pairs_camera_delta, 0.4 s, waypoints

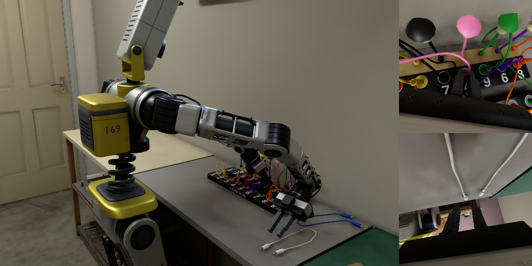R 239 306 1131, -62 70 -36, 65 20 -73, 25. L 289 202 1507, 57 75 33, 20 26 -94, 10. Base. Camera 643, -1 -96 -27

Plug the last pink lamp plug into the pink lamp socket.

R: position x=+2 y=+1 z=+1 rotation rx=+0.0 ry=-0.1 rz=+0.2 | L: position x=-5 y=+24 z=+9 rotation rx=-0.3 ry=-0.7 rz=+2.0 grip=-10 | base forward=+0 left=+0 turn_left=+0.0
